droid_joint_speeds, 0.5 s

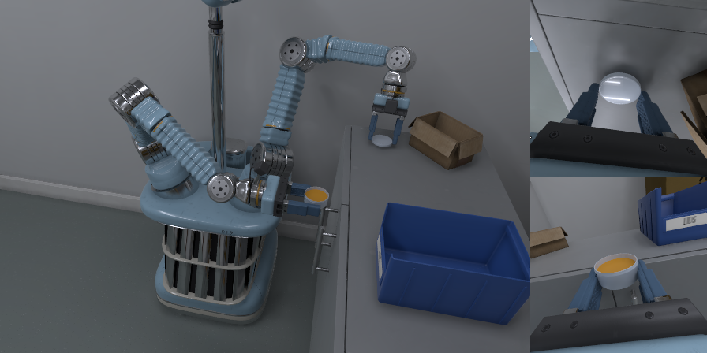R joints -35 44 18 98 113 36 32, 389 360 18, 0 100 0, 100 0 0, 53. L joints 26 -39 -35 98 -13 89 -71, 63 529 26, 34 -3 -94, 9 100 0, 59. Torso joints 246. Camera 1114 349 621, -79 -12 -60, -19 98 4

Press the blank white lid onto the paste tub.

[0.00, 0.00, 0.00, 0.00, 0.00, 0.00, 0.00, 0.55, 0.11, 0.08, 0.47, 0.11, 0.15, -0.06, 0.44, 0.48, 0.000]
